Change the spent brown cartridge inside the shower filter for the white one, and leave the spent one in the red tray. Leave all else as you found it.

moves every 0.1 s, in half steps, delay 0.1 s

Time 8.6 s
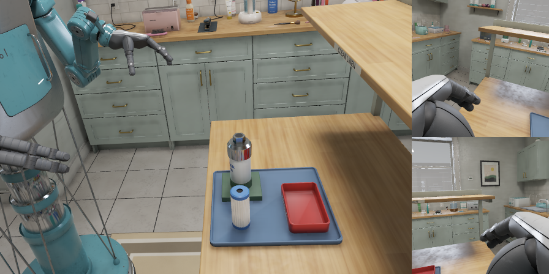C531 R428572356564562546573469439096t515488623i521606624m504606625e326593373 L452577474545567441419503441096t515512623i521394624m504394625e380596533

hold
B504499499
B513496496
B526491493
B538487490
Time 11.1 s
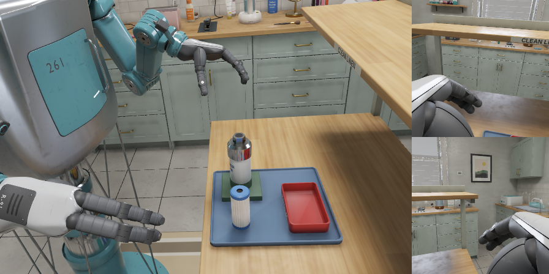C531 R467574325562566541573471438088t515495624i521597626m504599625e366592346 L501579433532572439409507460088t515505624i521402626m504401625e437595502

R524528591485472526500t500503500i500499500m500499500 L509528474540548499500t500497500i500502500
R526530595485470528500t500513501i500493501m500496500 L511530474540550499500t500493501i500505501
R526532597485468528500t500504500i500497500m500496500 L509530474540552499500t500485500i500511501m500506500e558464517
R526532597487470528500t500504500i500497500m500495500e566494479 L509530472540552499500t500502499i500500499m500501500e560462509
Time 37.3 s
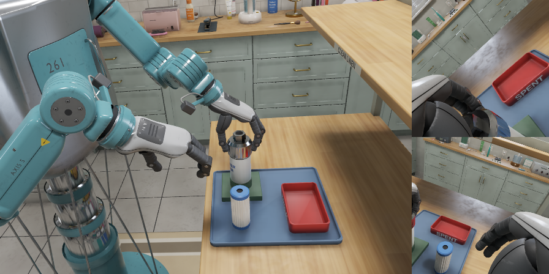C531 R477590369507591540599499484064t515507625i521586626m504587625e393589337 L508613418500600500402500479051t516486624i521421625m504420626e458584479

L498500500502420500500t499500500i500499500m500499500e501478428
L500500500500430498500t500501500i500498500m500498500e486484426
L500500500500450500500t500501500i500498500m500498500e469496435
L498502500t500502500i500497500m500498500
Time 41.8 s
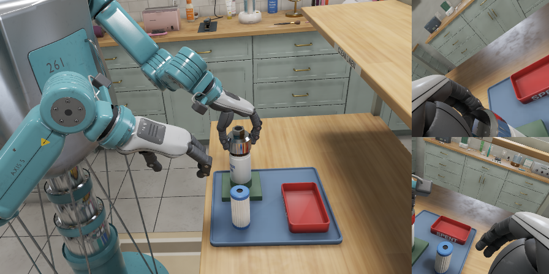C531 R477590369507591540599499484064t515507625i521586626m504587625e393589337 L508610418500600501405500470050t515486624i521422625m503421625e459582476

L500482500
R502500504t500502500i500499500m500497500 L500462502
R514500522500504500500t500504500i500496500m500496500 L502448508496504500500
R527500545502510500500m500496500 L506452520492510500500
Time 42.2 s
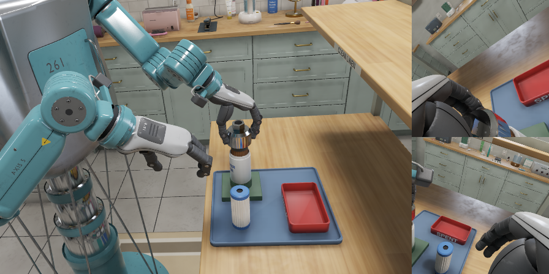C531 R477590370507591540599499484063t515508625i521586626m504586625e393589337 L508605418500600500405500470050t515486624i521422625m503421625e460581476

R543498569502516500500i500499500m500499500 L515472546484522500500
R552498585502520500500t500510499i500495499m500497499 L521492570476534500500
R556498595502524500500t500501500i500499500m500499500 L524504587470542501500e481516642
R556496599502524498500t500506500i500495500m500497500e567496559 L526504591468546501500e473504649
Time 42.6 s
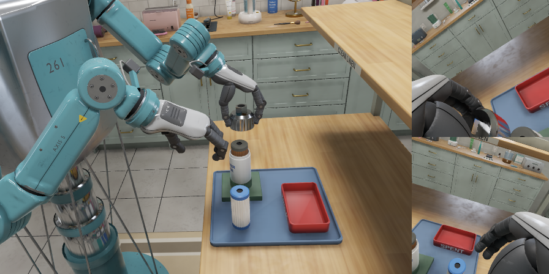C531 R487590384512591540596500472052t515514624i521581625m504582625e403591347 L511600428499599487401497489050t515486624i521422625m503421625e461583489

R558498599504524498500t500496500i500502500m500501500e571480533 L526504589468546499500e467492641
R558506595504522498500m500501500e572470521 L526504583470542499500
R552528585502518498500e558472519 L523502570476536500500
R543550571502514498500e531488529 L517500552480526500500
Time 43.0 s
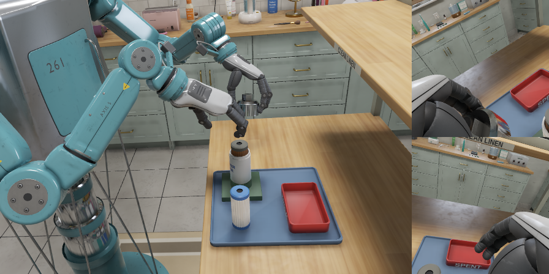C531 R499590405519590539590500456054t515513624i521582625m504582625e418588357 L516601445491594468402498521050t515486624i521422625m503421625e454582518

R527560547e505504528 L507500528488514500500
R513554526502504500500e492510520
R504532510 L500500500
R500512502
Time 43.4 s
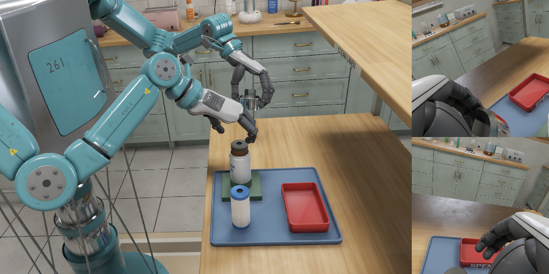C531 R505601414521590539587500451056t515512624i521582625m504582625e422587362 L517600451488592462405500530050t515486624i521422625m503421625e452579527

hold
hold
hold
R504514504t500502500i500498500m500499500
R508526510t500507500i500496500m500498500
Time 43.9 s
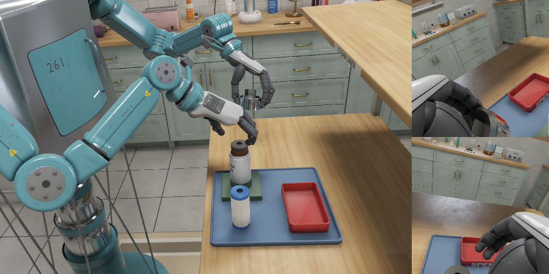C531 R505602414522590539587500451056t515512624i521582625m504582625e421587362 L518600451488592462405500530050t515486624i521422625m503421625e452579526

R510538514t500502500i500499500m500499500
R510540516t500506500i500496500m500498500
R508536514t500503500i500496500m500496500
R506526512t500508500i500490500m500490500
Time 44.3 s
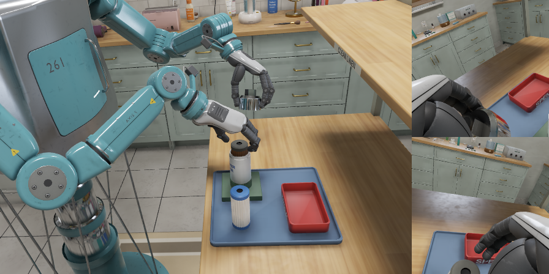C531 R507609416521589539587500451050t515516624i521580625m504581625e420588364 L518600450488592462405500530050t515486624i521422625m503421625e452579526

R504516506t500509500i500489500m500488500
Rt500503500i500498500m500499500
Rt500509498i500496499m500501499
Rt501517496i500491498m500500499
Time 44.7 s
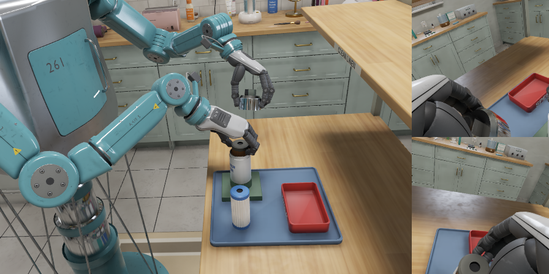C531 R507612418522589539587500451037t515520625i521573626m504572625e420589366 L518600450488592462405500530050t515486624i521422625m503421625e452579526

Rt501518495i499489497m500496498
Rt501518496i499486497m500494499
Ri499485497
R500486500
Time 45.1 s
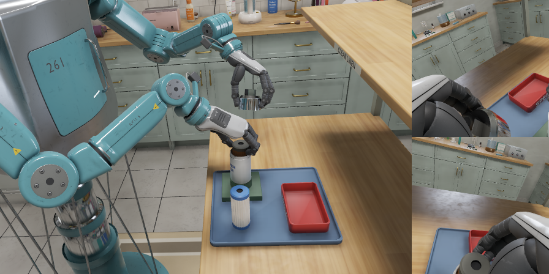C531 R507612418521589539587500451034t515524624i521573625m504572624e420589366 L518600450488592462405500530050t515486624i521422625m503421625e452579526

R500460500
R502428500t502519495
R502404500e538476501
R504400496e544470501
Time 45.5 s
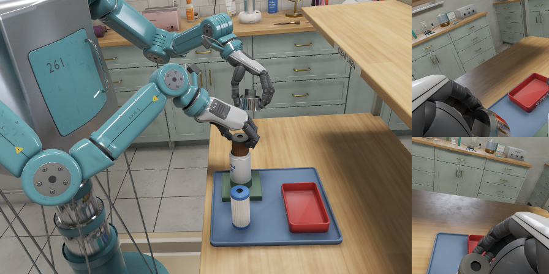C531 R508602418522589539587500451034t515523624i521572625m504572625e424586366 L518600450488592462405500530050t515486624i521422625m503421625e452579526

R512412490500502500500e544466497
R532440477500506500500e544458483
R559472457500512500500e540458477
R579502440500516500500e530466483
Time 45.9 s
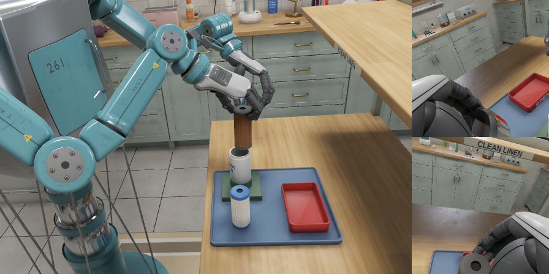C531 R511587416522589539586500450034t515523624i521572625m504572625e431580365 L518600451488592462405500530050t515486624i521422625m503421625e452579526

R585524434500516500500e520476490
R581546438500516498500e514484498
R575566442500514498500e510490504
R565580449500512498500e510492510
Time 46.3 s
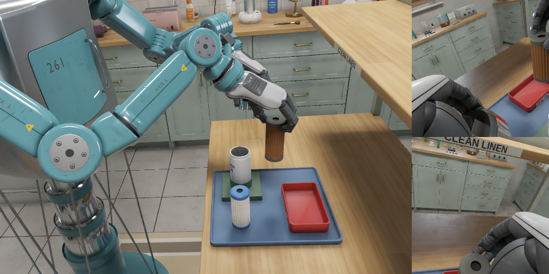C531 R528591403526589536580501440034t515523624i521572625m504572625e437574363 L518600450488592462405500530050t515486624i521422625m503421625e452579526

R557584457498512498500e510492514
R541576471498508498500 Lm502512498
R520564484500504500500
R506544496
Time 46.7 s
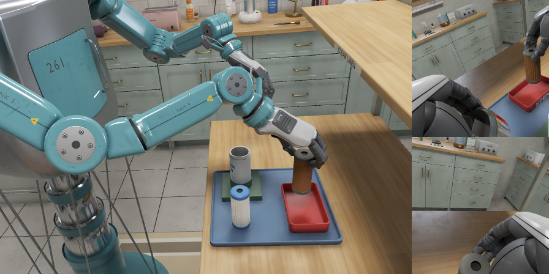C531 R540609393529590534575500434034t515523624i521572625m504572625e439572366 L518601450488592462405500530050t515486624i521422625m504421626e452579526

R500522500
R498506500
Rt503518496
hold
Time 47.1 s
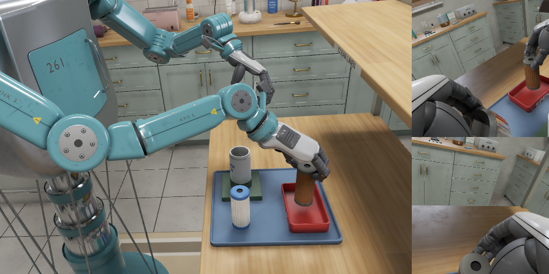C531 R540613393529590534575500434034t515523624i521572625m504572625e439573367 L518600450488592462405500530050t515486624i522422625m505421626e452579526

R500500500
R500510500
R500518500
R500528500
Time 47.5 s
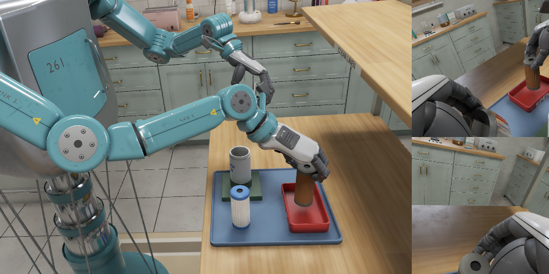C531 R540614393529590534575500434034t515523624i521572625m504571625e439573367 L518600450488592462405500530050t515486624i522422625m505421626e452579526

R500530500
R500526500
R500520502t502514497i499489498m500497499e502498498
Rt501505499i500496499m500499499e502496494
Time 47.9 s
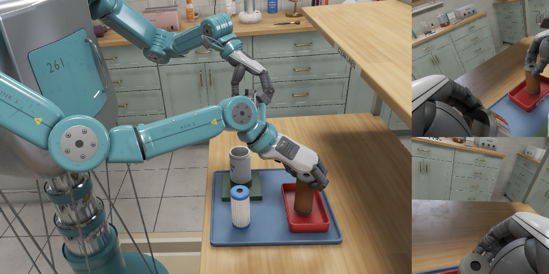C531 R540620393529590534575500434034t515523624i521572625m504571625e438574368 L518600450488592462405500530050t515486624i522422625m505421626e452579526

Rt500499500i500501500m500501500
Rt500499500i500501500m500502500
Rt500498500i500502500m500502500 Lt503470493m500512497
Rt500498500i500502500m500503500
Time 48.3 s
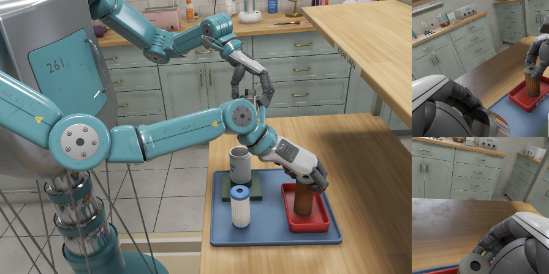C531 R540621393529590534575500434038t516521624i521574626m504573625e439573367 L518600450488592462405500530050t515486624i522422625m505421626e452579526

Rt500494500i500506500m500506500
Rt500494500i500505500
Ri500503500m500504501
hold
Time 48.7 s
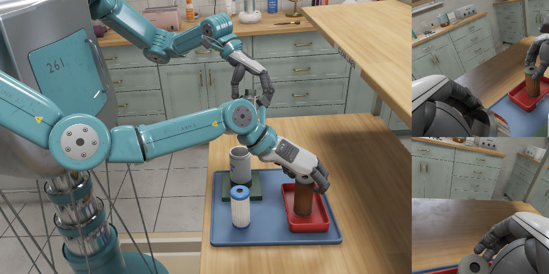C531 R540621393529590534575500434048t515516624i521579626m504578625e439573367 L518600450488592462405500530050t516486624i521422625m504421626e452579526

hold
hold
R498478498t500497500i500503500m500503500
R494454496
R484438492
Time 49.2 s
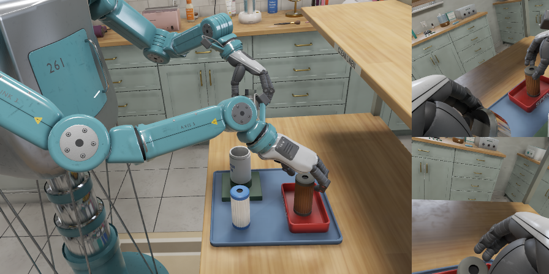C531 R540617393529589534575500434054t515513624i521581626m504581625e438573366 L518600451488592462405500530050t516486624i521422625m504421626e452579526

R468438489
R442460485498502502500
R416486480
R402502478498502502500e433540445
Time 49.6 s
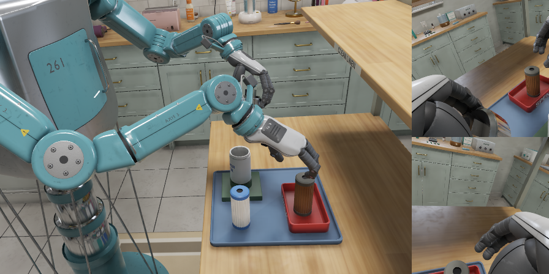C531 R531608390529590533574500433055t515512624i521582626m504582625e435576360 L518600450488592462405500530050t516486624i521422625m504421626e452579526

R398506476496500504500
R400508478
R406510480498500504500
R426514484
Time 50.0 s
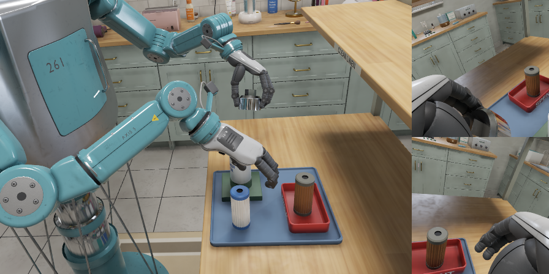C531 R510609385528591531574500433056t515512624i521582626m504582625e420584350 L518600450488592462405500530050t516486624i521422625m504421626e452579526

R450520489498502502500
R474516493
hold
hold
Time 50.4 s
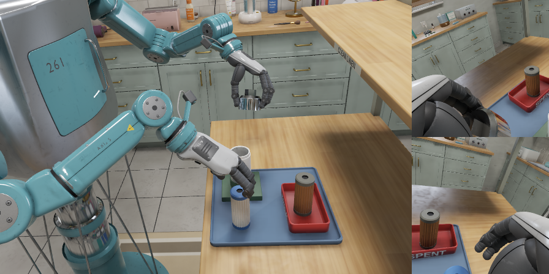C531 R501612383528591530574500432056t515512624i521582626m504582625e411587346 L518600450488592462405500530050t516486624i521422625m504421626e452579526

hold
R504512504t500503500i500499500m500499500
R508526508t500507500i500496500m500498500
R512538512t500502500i500499500m500499500
R512542514t500506500i500496500m500498500e504504512
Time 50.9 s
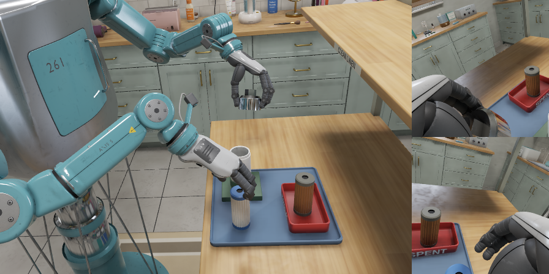C531 R502614384527591530574500432053t515514624i521581626m504582625e411588347 L518600450488592462405500530050t516486624i521422625m504421626e452579526

R510538512t500503500i500496500m500495500
R508526508t500509500i500490500m500490500
R504514506t500509500i500489500m500488500
Rt500506499i500496499m500498499
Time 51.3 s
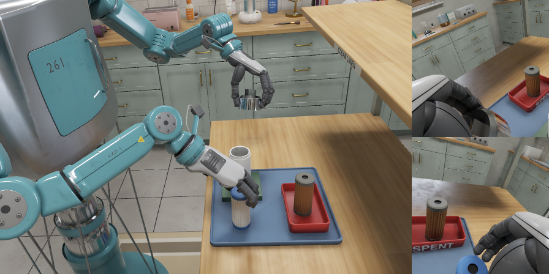C531 R504622387527592530574500432042t516519624i521576626m504577625e412589349 L518600450488592462405500530050t516486624i521422625m504421626e452579526

Rt501512497i500493498m500499499
Rt501520495i499489497m500498498
Rt501518496
Rt501518496i499486497m500494499
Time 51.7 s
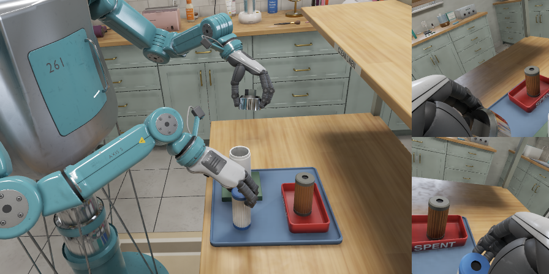C531 R504622387527591530574500432034t515524624i521573625m504573625e412589349 L518600450488592462405500530050t516486624i521422625m504421626e452579526

Ri499485497
R500486500
R500462500
R502432510500496500500 Lt501470493m501512497
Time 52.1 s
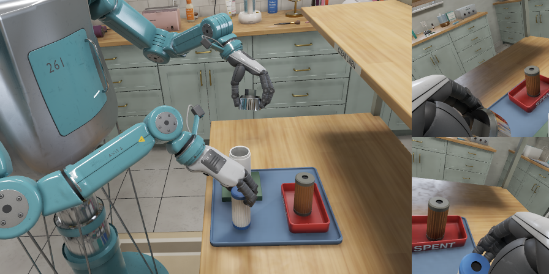C531 R504620387527592530574500432034t515523624i521572625m503572625e412589349 L518600450488592462405500530050t516486624i521422625m504421626e452579526

R504408524500492500500
R505396538500488500500e548474505
R505394546500486500500e556470509 L500500500
R507404558500482500500
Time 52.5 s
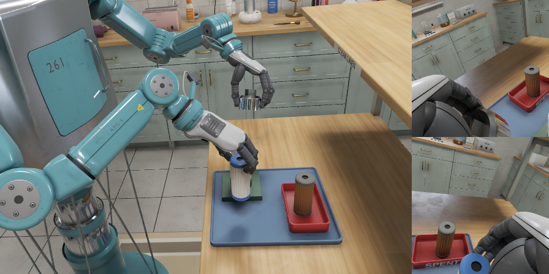C531 R505601393526591531578500437034t514523624i521572625m503572625e418585350 L518600450488592462405500530050t516486624i521422625m504421626e452579526

R508420574500482500500t503519495e561464527
R508448588500482500500e559462531
R508478590500484500500e545474541
R506504576500488502500e525490543
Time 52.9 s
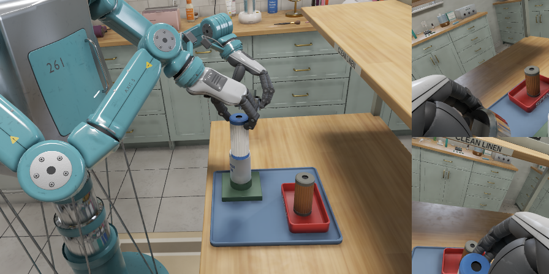C531 R507587409522592534585500447034t515523624i521572625m503571625e431578355 L518601450488592462405500530050t515486624i521422625m504421626e452579526

R505520550502494500500e507502530
R503524526
R500514508500498500500
hold
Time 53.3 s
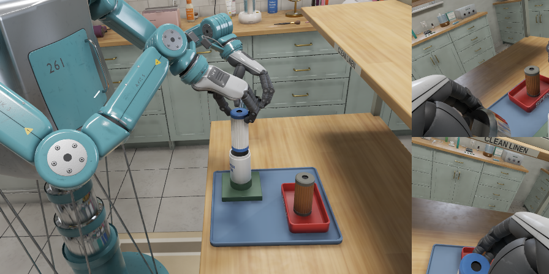C531 R508591418520591535587500451034t515523624i521572625m503571625e434577361 L518601450488592462405500530050t515486624i521422625m504421626e452579526

hold
hold
R500502500
R498506502
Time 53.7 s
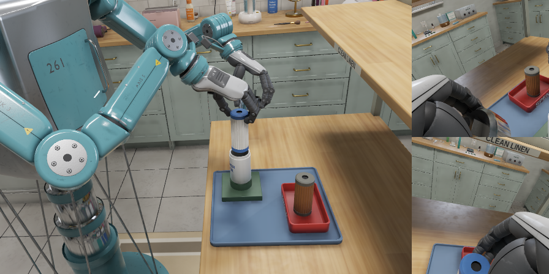C531 R508591418519592535587500452034t515523624i521572625m503571625e434577361 L518600450488592462405500530050t515486624i521422625m504421626e452579526

R498508504
R498510502
R500512500
R500512500
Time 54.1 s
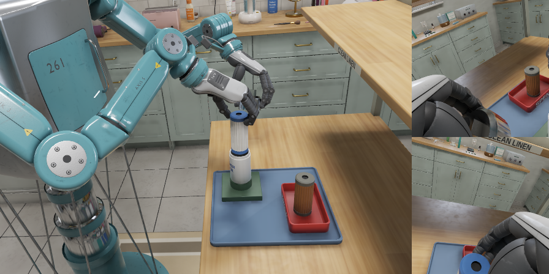C531 R507593419519592535587500452034t515523624i521572625m503571625e433578362 L518600450488592462405500530050t515486624i521422625m504421626e452579526

R500510500
R500510500
hold
hold
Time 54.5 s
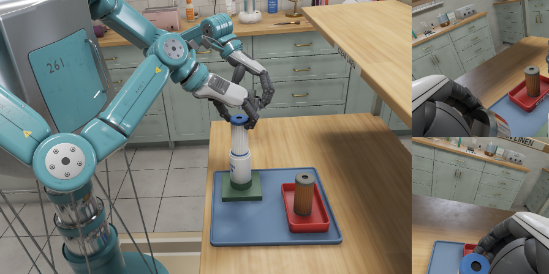C531 R507595419519592535587500452034t515523624i521572625m503571625e432579362 L518600450488592462405500530050t515486624i521422625m504421626e452579526

hold
R500512500
R500528500
R500544498
R500550498
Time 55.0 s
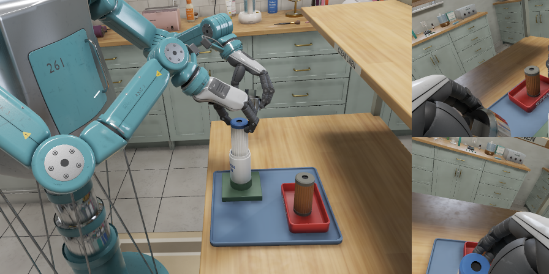C531 R507599419519592535587500452034t515523624i521572625m503571625e430581361 L518600450488592462405500530050t515486624i521422625m504421626e452579526

R500554498
R500548500e486510496
R500538500e490506496
R502526498t502514497i500490498m501497499
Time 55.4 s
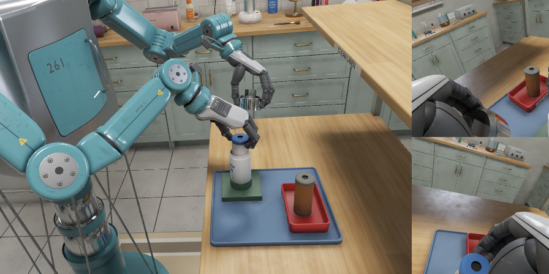C531 R507610418519592535587500452034t515523624i521572625m503571625e427583361 L518600450488592462405500530050t515486624i521422625m504421626e452579526

R500514498t501505499i500496499m500499499
Rt500499500i500501500m500501500
R500502500i500501500m500501500
Rt500498500i500502500m500502500
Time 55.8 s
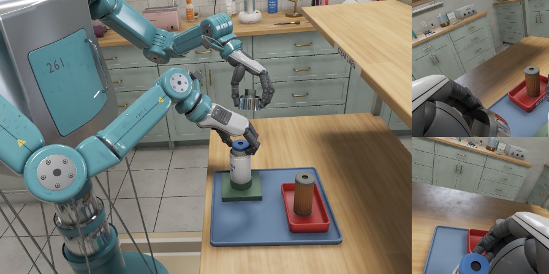C531 R508612418519592535587500452036t515522624i521574625m503572625e426584361 L518600450488592462405500530050t515486624i521422625m504421626e452579526

Rt500498500i500502500m500503500
Rt500494500i500506500m500506500
Rt500493500i500505500
Rt500495500i500503500m500504500
hold
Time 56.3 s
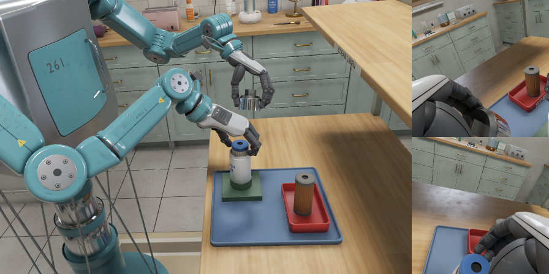C531 R508612418519592535587500452046t515517624i521579625m504577625e426584361 L518601450488592462405500530050t515486624i521422625m504421626e452579526

hold
hold
R498476496t500497500i500503500m501503500
R494450490
R484432476500496500500
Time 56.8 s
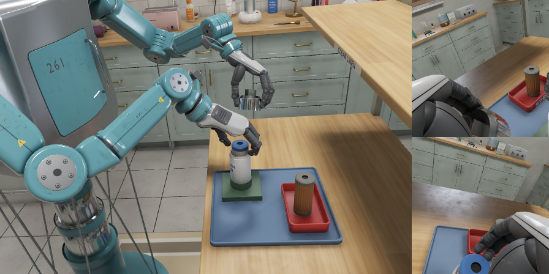C531 R507611418519592535587500451051t515514624i521580625m504580625e427583361 L518601450488592462405500530050t515486624i521422625m504421626e452579526

R475432457500492500500
R461448433500488500500e480488424
R450468415500484500500e458488405 L498500496
R446480407500480500500e442488399 L492498480508492500500
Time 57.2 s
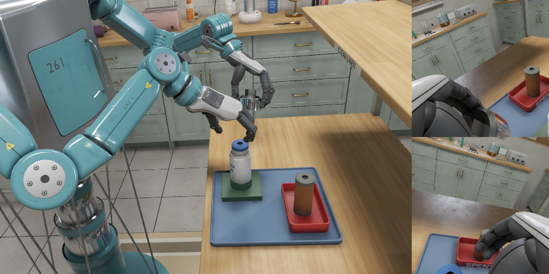C531 R502598409518592536590500456055t515512624i521582625m504582625e426581351 L518601451488592462405500530050t515486624i521422625m504421626e452579526

R444484407502480500500e434482401 L487498460516482500500
R444484407502480502500e430472403 L481496436522472498500
R446482407500480502500e426460406 L478496420528464499500
R446482411500480500500 L474494409532460499500
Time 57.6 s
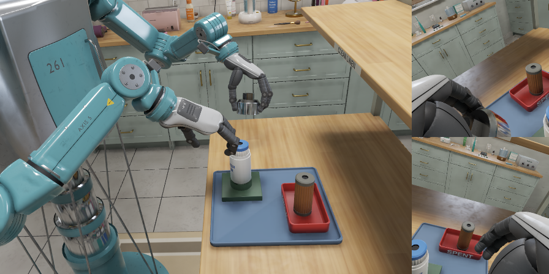C531 R490594390513591539595500469055t515512624i521582625m504582625e412577331 L515601443492595470402498519050t515486624i521422625m504421626e455582518

R450484415500482500500 L472494407532458499500
R457488427500486500500 L472496411530462499500
R467490445500488502500 L476502421528466499500
R483494470 L485514448520476498500
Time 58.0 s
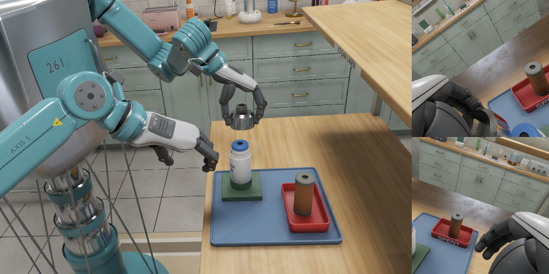C531 R479590371508591540598499482055t515512624i521582625m504582625e393565313 L509600423499600492401498486050t515486624i521422625m504421626e462581483

R496496490500498500500 L493522472510488500500
R500500500 L498518492504496500500
hold
Lt503470494i498521496
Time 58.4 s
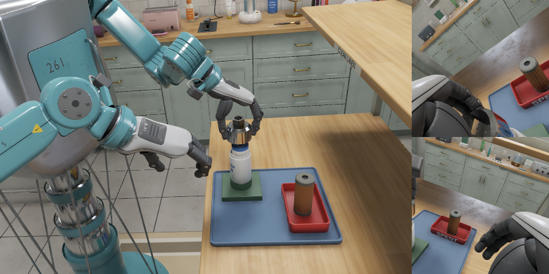C531 R477590369507591540599500484055t515512624i521582625m504582625e392563311 L508603418500600500403500477050t515486624i521422625m504421626e461581478

hold
hold
L500508500
L500516500
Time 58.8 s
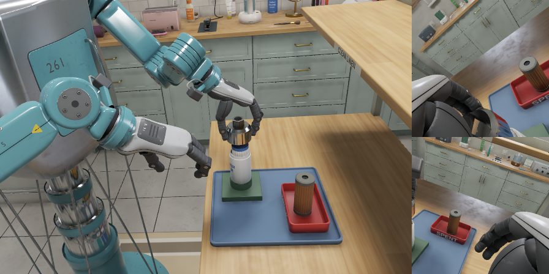C531 R477590369507591540599500484055t515512624i521582625m504582625e392563311 L508603418500600500403500477050t516487625i520422625m504422626e461581478

L500524500
L502530500
L502530500
L500528500
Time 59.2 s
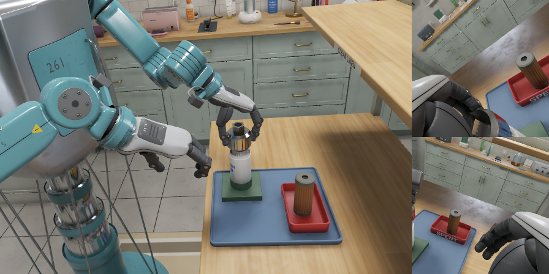C531 R477590369507591540599500484055t515512624i521582625m504582625e392564311 L508608418500600500403500478050t516487625i520422625m504422626e460582478

L500522500t501469493
L500514500500504500500
L500506500500522500500e507500526
L498502500500546500500
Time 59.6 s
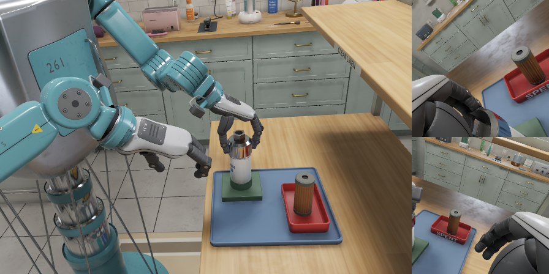C531 R477590369507591540599500484055t515512624i521582625m504582625e392564311 L508613418500600500402500480050t516487625i520422625m504422626e459583481

L498502500500572500500
L498502500500592500500t500476496i500515497m501508498
L498502500500602500500t500492499i500505499m500503499e526474589
L496502500500604502500t500499500i500501500m500501500
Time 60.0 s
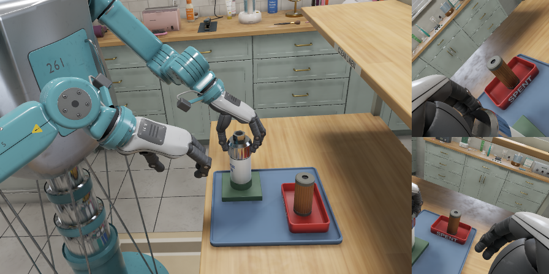C531 R477590369507591540599500484055t515512624i521582625m504582625e392564311 L508613418500600500403500525050t516487625i520422625m504422626e461582492

L496502500500606502500t500499500m500501500
L496502500498606502500t499493500
L498502502498604502500t499486499i500506499m501503499
L498502502498604500500t499479497i500511498m501506498
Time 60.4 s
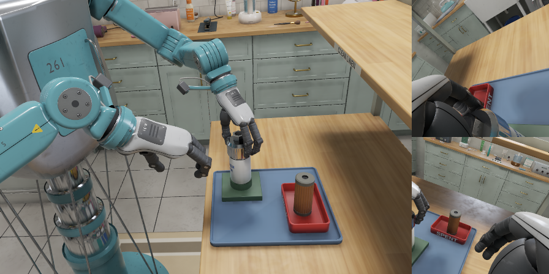C531 R477590369507591540599500484055t515512624i521582625m504582625e392564311 L507613418500600501447499585053t517489625i521421626m504421626e468574505

L500500502500604500500t500475496i500515498m501509498
L498500502500604500500
L498500500498604500500t501477496
L498500500498606500500t501483498i499510499m500506499
